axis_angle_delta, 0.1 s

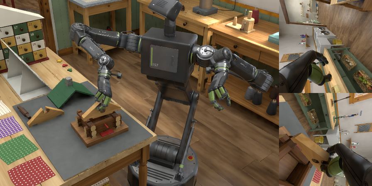R 527 -177 193, 53 -35 -78, 55 84 0, 20, tips 15 29 124, 24 64 125, 6 64 125, -10 43 55, -22 42 50. L 444 395 310, 35 61 -71, -86 50 0, 35, tips 15 -22 124, 24 -72 126, 6 -72 125, -10 -40 66, -21 -39 59. Base. Camera 1560 492 1049, -77 -34 -54, -40 92 0

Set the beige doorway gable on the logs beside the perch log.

right position: -0.1 0.0 -1.0; rotation: 0.49 0.69 0.53 1.9; gripper: 0.5; thumb: 0.3 3.0 -1.3; index: -0.2 -1.5 -0.5; middle: -0.1 -1.5 -0.7; ring: 0.0 0.0 0.0; little: 0.1 0.0 0.0
left gripper: 3.5; thumb: 0.0 0.0 0.0; middle: 0.1 -0.1 0.0; ring: 0.0 0.0 0.0; little: 0.0 0.0 0.0
base: 0.0 0.0 0.0
